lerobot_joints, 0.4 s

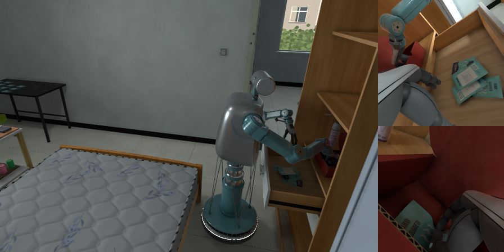R joints 66 6 -65 64 23 -62 48, 647 -15 161, 7 1 -100, 99 15 7, 0, tips 19 31 106, 20 46 106, 6 45 63. L joints 17 44 -11 127 67 -82 -24, 390 214 202, 0 0 -100, -47 88 0, 96, tips 15 12 123, 21 -106 124, 4 -106 125. Torso joints 283. Base. Camera -20 -1565 1118, -19 88 -44, 98 22 1
{"right_j1.pos": 65.8, "right_j2.pos": 6.1, "right_j3.pos": -64.9, "right_j4.pos": 63.8, "right_j5.pos": 22.8, "right_j6.pos": -61.9, "right_j7.pos": 47.8, "right_grip.pos": 0, "right_thumb_x.pos": 18.6, "right_thumb_y.pos": 31.0, "right_thumb_z.pos": 105.9, "right_index_x.pos": 20.1, "right_index_y.pos": 46.2, "right_index_z.pos": 105.9, "right_middle_x.pos": 6.3, "right_middle_y.pos": 44.9, "right_middle_z.pos": 62.7, "left_j1.pos": 16.5, "left_j2.pos": 44.3, "left_j3.pos": -11.1, "left_j4.pos": 126.6, "left_j5.pos": 67.3, "left_j6.pos": -81.6, "left_j7.pos": -23.9, "left_grip.pos": 100, "left_thumb_x.pos": 15.1, "left_thumb_y.pos": 11.9, "left_thumb_z.pos": 123.1, "left_index_x.pos": 21.2, "left_index_y.pos": -105.6, "left_index_z.pos": 124.3, "left_middle_x.pos": 4.1, "left_middle_y.pos": -106.2, "left_middle_z.pos": 125.3, "t1.pos": 283.0, "forward.pos": 0.0, "left.pos": 0.0, "turn_left.pos": 0.0}

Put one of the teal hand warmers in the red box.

{"right_j1.pos": 65.6, "right_j2.pos": 6.5, "right_j3.pos": -64.8, "right_j4.pos": 65.1, "right_j5.pos": 22.5, "right_j6.pos": -62.7, "right_j7.pos": 48.1, "right_grip.pos": 19, "right_thumb_x.pos": 17.3, "right_thumb_y.pos": 24.1, "right_thumb_z.pos": 106.8, "right_index_x.pos": 16.9, "right_index_y.pos": 70.0, "right_index_z.pos": 107.6, "right_middle_x.pos": 6.3, "right_middle_y.pos": 43.8, "right_middle_z.pos": 71.2, "left_j1.pos": 16.5, "left_j2.pos": 44.3, "left_j3.pos": -11.1, "left_j4.pos": 126.6, "left_j5.pos": 67.3, "left_j6.pos": -81.6, "left_j7.pos": -23.9, "left_grip.pos": 100, "left_thumb_x.pos": 15.1, "left_thumb_y.pos": 11.9, "left_thumb_z.pos": 123.1, "left_index_x.pos": 21.2, "left_index_y.pos": -105.6, "left_index_z.pos": 124.3, "left_middle_x.pos": 4.1, "left_middle_y.pos": -106.2, "left_middle_z.pos": 125.3, "t1.pos": 283.0, "forward.pos": 0.1, "left.pos": 0.2, "turn_left.pos": 0.0}
